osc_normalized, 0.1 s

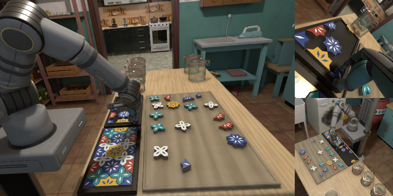R 398 151 811, 0 3 -100, 1 100 3, 16, tips 12 20 104, 13 60 106, 5 37 57. Base. Camera 491 -485 1223, -4 90 -44, 100 1 -8

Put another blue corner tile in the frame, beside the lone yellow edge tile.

[-0.001, -0.002, 0.005, 0.000, 0.000, 0.000, 0.59, 0.000, 0.000, 0.000, 0.000, 0.000, 0.000, 0.000, -0.004, 0.009, 0.000, 0.000, 0.000]
